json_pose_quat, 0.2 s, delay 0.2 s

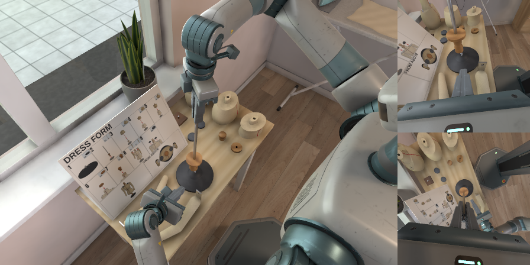R 471 4 373, 1 0 -100, -84 54 -1, 9. L 451 109 67, 12 -73 -67, -99 -16 0, 0. Base. Camera 194 383 948, 34 -48 -81, -79 -62 4
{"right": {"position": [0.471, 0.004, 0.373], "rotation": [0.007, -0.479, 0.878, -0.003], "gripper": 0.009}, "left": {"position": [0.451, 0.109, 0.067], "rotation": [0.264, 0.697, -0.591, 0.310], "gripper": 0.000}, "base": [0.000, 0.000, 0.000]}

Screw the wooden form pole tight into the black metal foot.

{"right": {"position": [0.471, 0.003, 0.368], "rotation": [0.006, -0.481, 0.877, -0.003], "gripper": 0.000}}
